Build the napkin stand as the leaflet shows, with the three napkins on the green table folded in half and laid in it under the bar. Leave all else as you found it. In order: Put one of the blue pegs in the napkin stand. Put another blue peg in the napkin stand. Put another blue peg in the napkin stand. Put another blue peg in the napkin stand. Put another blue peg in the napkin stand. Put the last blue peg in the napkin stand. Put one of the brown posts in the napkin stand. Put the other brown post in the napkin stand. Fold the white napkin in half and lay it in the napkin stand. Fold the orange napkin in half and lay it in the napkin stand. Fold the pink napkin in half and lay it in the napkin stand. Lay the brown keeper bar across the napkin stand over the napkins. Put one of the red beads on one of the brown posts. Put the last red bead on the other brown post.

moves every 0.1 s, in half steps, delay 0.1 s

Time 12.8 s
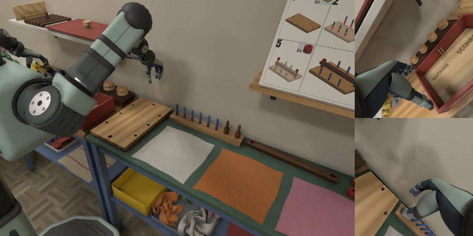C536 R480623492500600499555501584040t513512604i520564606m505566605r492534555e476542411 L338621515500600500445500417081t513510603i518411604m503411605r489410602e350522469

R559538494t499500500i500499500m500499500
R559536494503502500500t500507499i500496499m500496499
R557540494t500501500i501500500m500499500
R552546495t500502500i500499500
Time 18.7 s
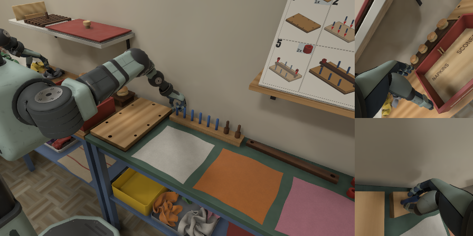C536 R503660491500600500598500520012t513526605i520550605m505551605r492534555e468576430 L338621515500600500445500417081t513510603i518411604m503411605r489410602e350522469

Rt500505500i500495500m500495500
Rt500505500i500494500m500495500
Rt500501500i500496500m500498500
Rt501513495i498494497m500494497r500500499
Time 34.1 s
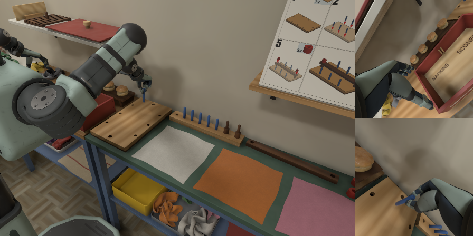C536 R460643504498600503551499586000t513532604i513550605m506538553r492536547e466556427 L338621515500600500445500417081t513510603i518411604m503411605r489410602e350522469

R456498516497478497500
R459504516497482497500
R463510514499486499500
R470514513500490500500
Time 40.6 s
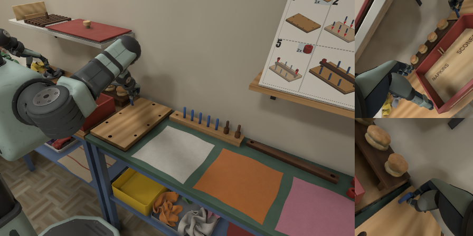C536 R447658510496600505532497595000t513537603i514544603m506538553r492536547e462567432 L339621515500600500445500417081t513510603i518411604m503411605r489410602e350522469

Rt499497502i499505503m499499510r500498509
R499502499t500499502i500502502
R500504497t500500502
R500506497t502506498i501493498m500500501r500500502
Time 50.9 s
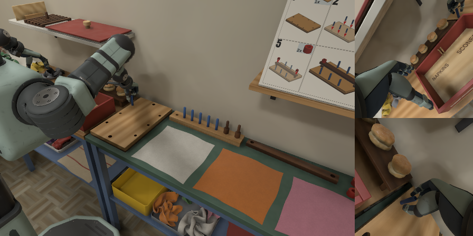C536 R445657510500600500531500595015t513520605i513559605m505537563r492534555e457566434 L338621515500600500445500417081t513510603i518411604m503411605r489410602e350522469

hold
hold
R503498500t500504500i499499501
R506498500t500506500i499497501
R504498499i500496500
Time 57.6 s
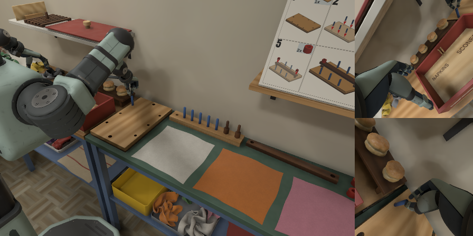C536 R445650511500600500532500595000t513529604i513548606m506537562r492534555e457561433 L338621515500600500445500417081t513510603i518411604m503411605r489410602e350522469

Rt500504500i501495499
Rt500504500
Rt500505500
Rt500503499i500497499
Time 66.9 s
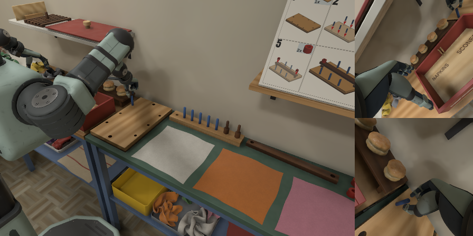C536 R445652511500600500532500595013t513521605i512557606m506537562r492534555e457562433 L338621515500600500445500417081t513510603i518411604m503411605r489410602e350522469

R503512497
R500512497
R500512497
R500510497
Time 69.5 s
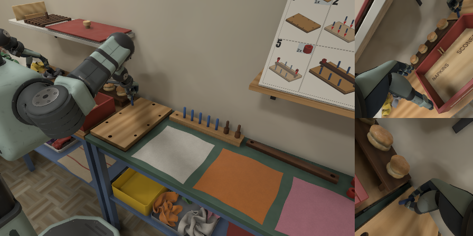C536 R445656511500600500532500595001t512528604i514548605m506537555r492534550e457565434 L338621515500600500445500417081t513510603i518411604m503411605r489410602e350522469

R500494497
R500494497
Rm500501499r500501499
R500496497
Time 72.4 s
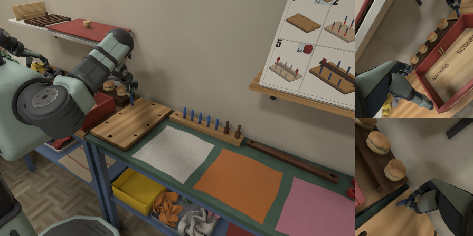C536 R445652511500600500532500595001t513529604i514548605m506538553r492537547e457562433 L338621515500600500445500417081t513510603i518411604m503411605r489410602e350522469

R501510496
R500512497
R501498499500500500500
R501498496
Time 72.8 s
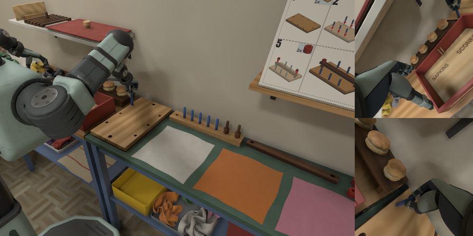C536 R445652511500600501532499595001t513529604i514548605m506538553r492537547e456562433 L338621514500600500445500417081t513510603i518411604m503411605r489410602e350522469

hold
R499498496500500500500
R499496496
hold
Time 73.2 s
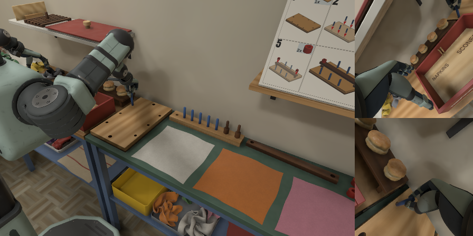C536 R445652511500600500532500595001t513529604i514548605m506538553r492537547e456562433 L338621515500600500445500417081t513510603i518411604m503411605r489410602e350522469

hold
R500498497499500499500
hold
hold
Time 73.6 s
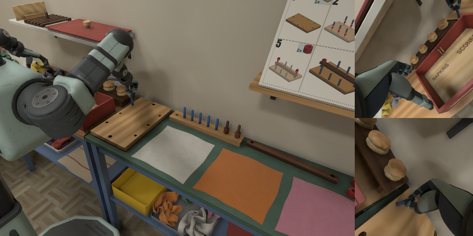C536 R445652511500600500532500595001t513529604i514548605m506538553r492537547e456562433 L338621515500600500445500417081t513510603i518411604m503411605r489410602e350522469

R499498499
R499500499
R500504497
R500506497
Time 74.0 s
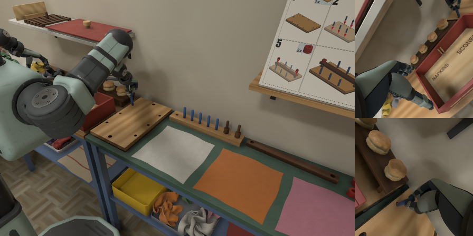C536 R445653511501600500532500595001t513529604i514548605m506538553r492537547e456562434 L338621515500600500445500417081t513510603i518411604m503411605r489410602e350522469

R500506497
R501506496
R501506496
R500504497
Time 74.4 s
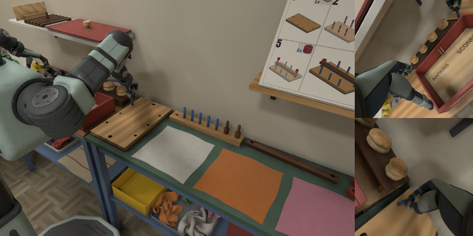C536 R445654511501600500532500595001t513529604i514548605m506538553r492537547e456564434 L338621515500600500445500417081t513510603i518411604m503411605r489410602e350522469

R500504497
R500506497
R500506497
R500504497
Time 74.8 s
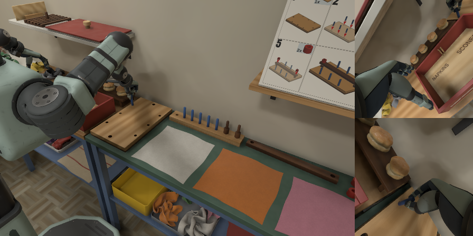C536 R445656511501600500532500595001t513529604i514548605m506538553r492537547e455565434 L338621515500600500445500417081t513510603i518411604m503411605r489410602e350522469

hold
R501502496
hold
R500502497
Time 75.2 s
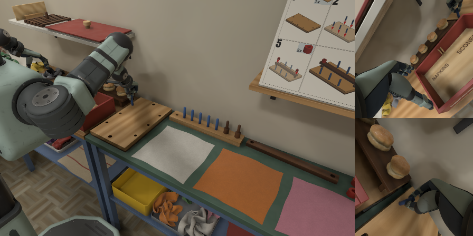C536 R445656511501600500532500595001t513529604i514548605m506538553r492537547e456565434 L338621515500600500445500417081t513510603i518411604m503411605r489410602e350522469

R500502497
R500502497
R500504497
R500506497
R501506496
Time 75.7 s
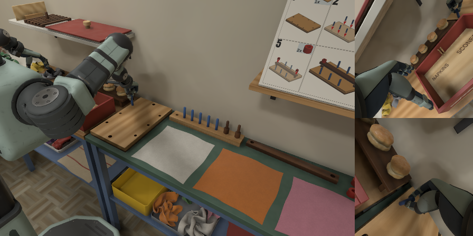C536 R445657511501600500532500595001t513529604i514548605m506538553r492537547e455566434 L338621515500600500445500417081t513510603i518411604m503411605r489410602e350522469

R500508494
hold
R500498497
Rt504517493i503484493
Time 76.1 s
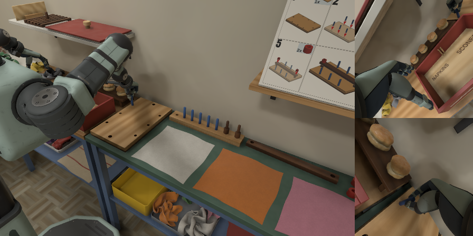C536 R445657511501600500532500595001t513529604i514548605m506538553r492537547e455565434 L338621514500600500445500417081t513510603i518411604m503411605r489410602e350522469

hold
hold
hold
hold
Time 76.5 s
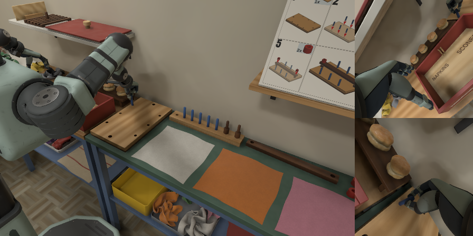C536 R445657511501600500532500595001t514530604i517548606m506538553r492537547e455565434 L338621515500600500445500417081t513510603i518411604m503411605r489410602e350522469

Rt502513496i499485494
R501498496t502507498i497491497m500500499
R500496494t502505499i497494498m499500500r500499501
Rm500500501
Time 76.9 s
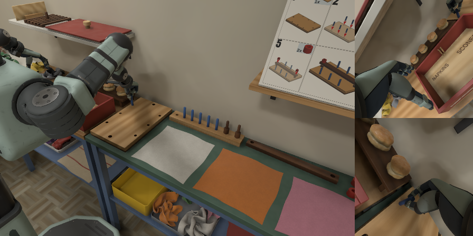C536 R445657511501600500532500595002t513529604i514548606m506538553r492537547e456565434 L338621515500600500445500417081t513510603i518411604m503411605r489410602e350522469

R500494497i501494498r500499502
Rm500499502
R501494499
Rt500507498
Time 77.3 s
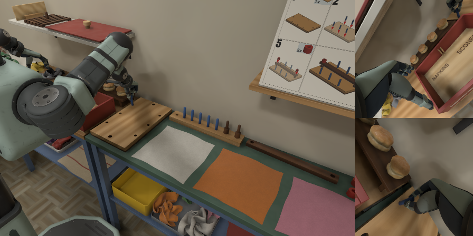C536 R445656511500600500532500595002t515528605i513548606m506537554r492536549e455565434 L338621515500600500445500417081t513510603i518411604m503411605r489410602e350522469

hold
R500498497
hold
R500500497i501493498
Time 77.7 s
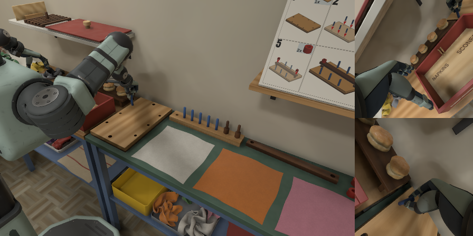C536 R445656511500600500532500595002t514528605i513548606m505537555r492536549e455565434 L338621515500600500445500417081t513510603i518411604m503411605r489410602e350522469

Rt500508498
R500502497m500501499
R500504497i501492497r500500499
hold
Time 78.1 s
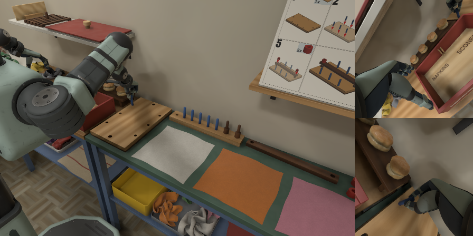C536 R445656511500600500532500595002t514529605i513549606m505537554r492536549e455565434 L338621515500600500445500417081t513510603i518411604m503411605r489410602e350522469

Rt500508497
hold
Rt500509497i501491497m500500499
Rr500501499
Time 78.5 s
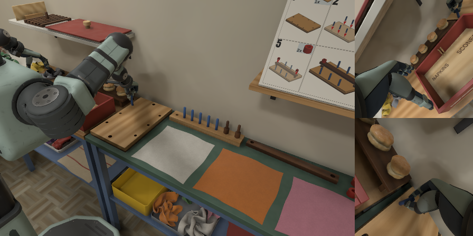C536 R445657511500600500532500595002t514528604i513548605m505538554r492536548e455565434 L338621515500600500445500417081t513510603i518411604m503411605r489410602e350522469

Rt500505499i501495499
Rt500501500i500499500m500500501r500499500
Rt500499500i500501500m500500501r500499501
hold
Rt500499500i500501500
Rt500499500
Rt500496500i499504500
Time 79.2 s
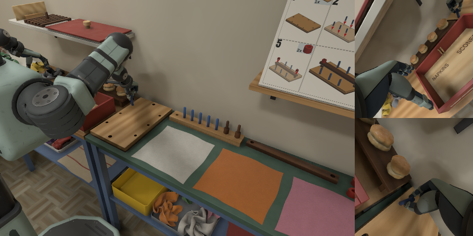C536 R445657511500600500532500595005t513527605i513550606m505538554r492535548e455565434 L338621515500600500445500417081t513510603i518411604m503411605r489410602e350522469

Rt500493500i499509500m500499503r500499503
Rr500499505
Rt499497500i500505500m500498504
Rm500499504r500499504
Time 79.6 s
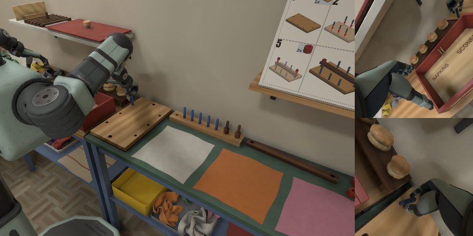C536 R445657511500600500532500595014t513520605i512558606m505537557r492534552e455565434 L338621515500600500445500417081t513510603i518411604m503411605r489410602e350522469

Rm500499503
Rm500500502r500500502
Rm500500502
hold
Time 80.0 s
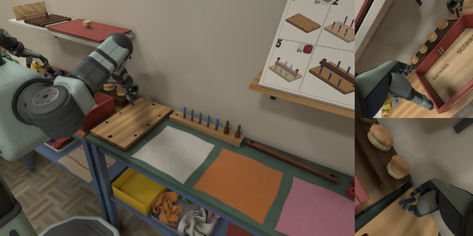C536 R445657511500600500532500595014t513520605i513559606m506536560r492534555e455565434 L338621515500600500445500417081t513510603i518411604m503411605r489410602e350522469

hold
Rm500501501
hold
R501496496
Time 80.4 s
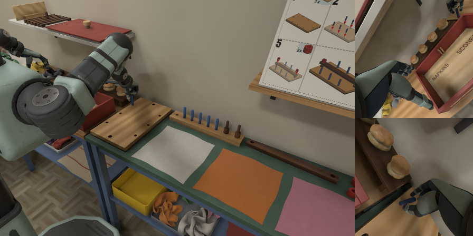C536 R445657511500600500532500595014t513520605i513559606m506536562r492534555e455565434 L338621515500600500445500417081t513510603i518411604m503411605r489410602e350522469

R501490496
R500480497
R500472497
R501464496
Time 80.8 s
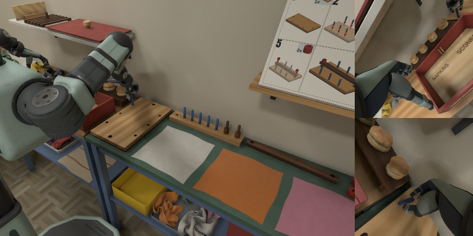C536 R445654511500600500532500595014t513520605i513559606m506536562r492534555e456563434 L338621515500600500445500417081t513510603i518411604m503411605r489410602e350522469

R510456493500502500500
R523458489500508500500
R539476480501514501500
R552492476501518501500
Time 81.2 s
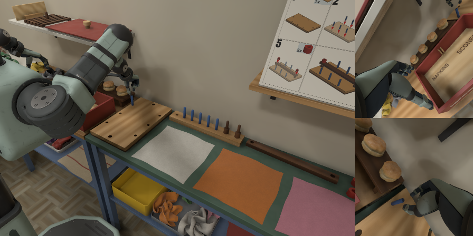C536 R448646509500600500536500593014t513520605i513559606m506536562r492534555e458557431 L338621515500600500445500417081t513510603i518411604m503411605r489410602e350522469

R559498474500520500500
R559498474500520500500
R561498473500520500500
R559498474500520500500
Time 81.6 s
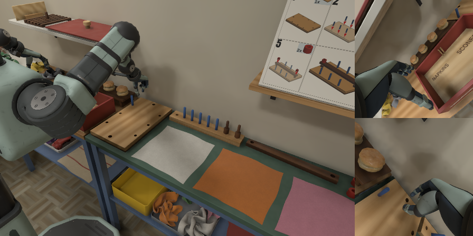C536 R461645504500600500549500587014t513520605i513559606m506536562r492534555e464555427 L339621515500600500445500417081t513510603i518411604m503411605r489410602e350522469

R558498473500520500500
R558498473500520500500
R559500474500520500500
R559500474500520500500
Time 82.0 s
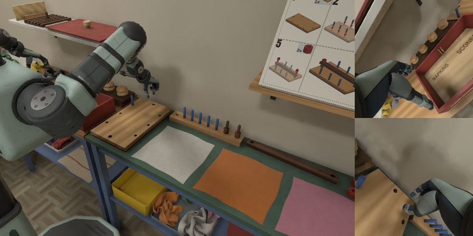C536 R474645499500600500562500578014t513520605i513559606m506536562r492534555e469555424 L338621515500600500445500417081t513510603i518411604m503411605r489410602e350522469

R559498474500520500500e525508486
R561498473500520500500
R559500471500520500500
R558500473500520500500
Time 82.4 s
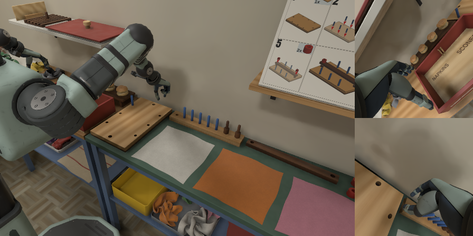C536 R487645494500600500574500568014t513520605i513559606m506536562r492534555e475556421 L338621515500600500445500417081t513510603i518411604m503411605r489410602e350522469

R559498474500520500500
R558498473500520500500
R558500473500520500500
R556502474500520500500
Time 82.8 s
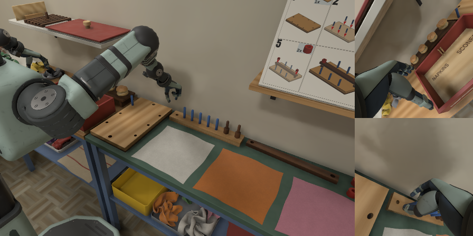C536 R500645488500600500583500556014t513520605i513559606m506536562r492534555e478557418 L338621515500600500445500417081t513510603i518411604m503411605r489410602e350522469

R554506477500518500500
R544518484500514500500
R525532494
R510540499500502500500
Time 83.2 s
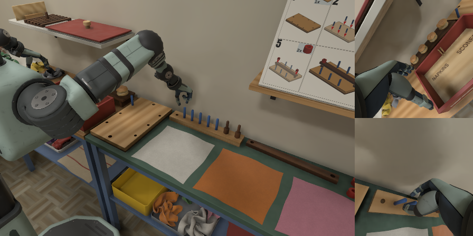C536 R511649485500600500589500545014t512520605i513559606m506536562r492534555e480561418 L339621515500600500445500417081t513510603i518411604m503411605r489410602e350522469

R501534499
R499526499
R499516499
R500506497
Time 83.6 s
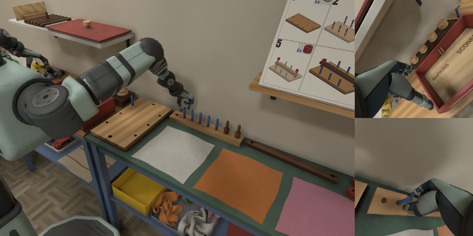C536 R511656485500600500589501545014t512520605i513559606m506536562r492534555e480565420 L338621515500600500445500417081t513510603i518411604m503411605r489410602e350522469

R500502497
hold
hold
Rt500502500i500497500
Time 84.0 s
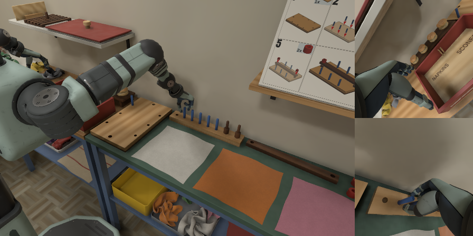C536 R512656485500600500589500545014t513520605i513559606m506536562r492534555e480566420 L339621515500600500445500417081t513510603i518411604m503411605r489410602e350522469

Rt500505500i500493500
Rt500506500
Rt500505500i501493500
Rt500505500i501493500
Rt500505500i501493500
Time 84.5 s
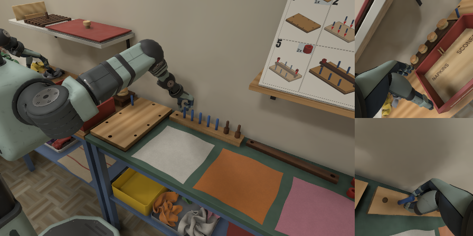C536 R511656485500600500589500545005t513526605i513551606m506536562r492534555e480566420 L338621515500600500445500417081t513510603i518411604m503411605r489410602e350522469

Rt500505500i501492499
Rt500505498i501493497
Rt501510496i502488495m500500498r500500498
Rt502516494i503485493m500500497
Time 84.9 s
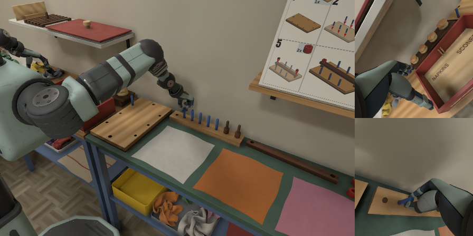C536 R511656485500600500589500545002t512527605i514547606m506537562r492534555e480566420 L338621515500600500445500417081t513510603i518411604m503411605r489410602e350522469

Ri502486494r500500498
Rm500500497r500500498
Rr500500498
Rm500500497r500500498
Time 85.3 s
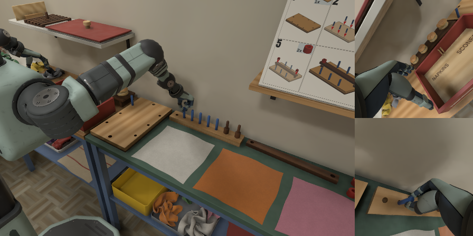C536 R511656485500600500589500545001t512528604i513546605m506537558r492534552e480566420 L339621515500600500445500417081t513510603i518411604m503411605r489410602e350522469

hold
Rm500500497r500500498
R500494497
R499488496
R499478496t503516495m500501498r500501498
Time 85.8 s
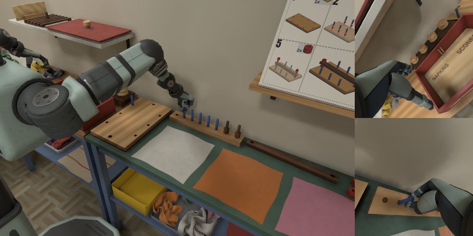C536 R511656485500600500589500545001t512528604i513546605m506537555r492534550e480565419 L339621515500600500445500417081t513510603i518411604m503411605r489410602e350522469

R500468497
R494458497
R489454497500498500500
R472464500500492500500t503515495r500501499
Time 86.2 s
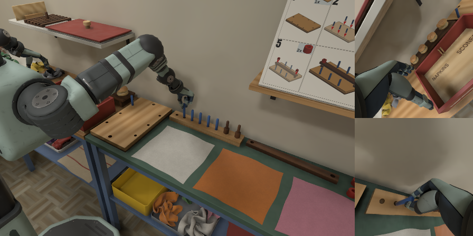C536 R511648485500600500589500545001t512528604i513547606m506538553r492535548e480559418 L339621515500600500445500417081t513510603i518411604m503411605r489410602e350522469

R451480502500486500500
R438490503500482500500e496488499
R435496503500480500500
R435498503500480500500
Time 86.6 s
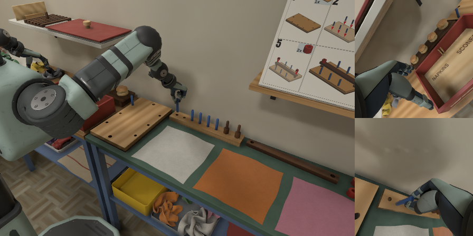C536 R500645486500600500584500555001t513528604i513547606m506538553r492536547e479555417 L338621515500600500445500417081t513510603i518411604m503411605r489410602e350522469

R432500503500482500500
R432500503500482500500
R434498505500480500500
R435498503501480501500
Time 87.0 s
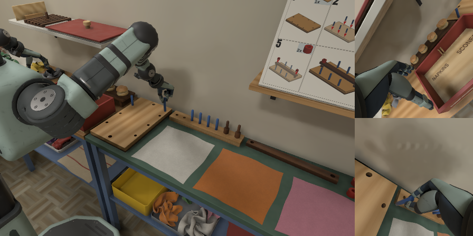C536 R485645487500600500575500566001t513528604i513547606m506538553r492536547e475552418 L338621515500600500445500417081t513510603i518411604m503411605r489410602e350522469

R435498503501482501500
R435498503500482500500
R435500503500480500500
R434500505500480500500
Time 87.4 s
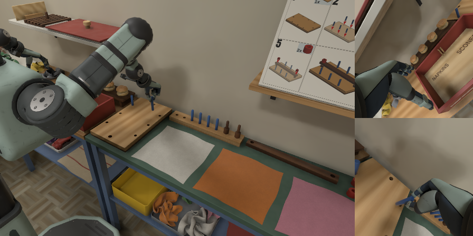C536 R470645488500600500564500577001t513528604i513547606m506538553r492536547e471550421 L338621515500600500445500417081t513510603i518411604m503411605r489410602e350522469

R435498503500480500500
R434498502500480500500
R435498503500482500500
R435498503500482500500e480506514
